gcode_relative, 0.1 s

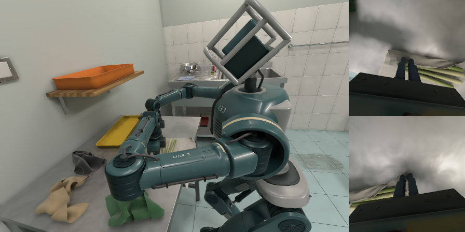R 461 -100 833, 1 1 -100, 21 -98 -1, 9. L 392 84 850, 1 0 -100, 21 -98 0, 9. Base. Camera 121 606 1330, 28 -86 -42, -96 -26 -10

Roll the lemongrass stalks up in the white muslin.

T1 G91 G1 X-0.5 Y0.2 Z0.5 A0.0 B0.0 C0.0 S6.9
T2 G91 G1 X0.5 Y-0.4 Z0.0 A0.0 B0.2 C0.0 S6.1
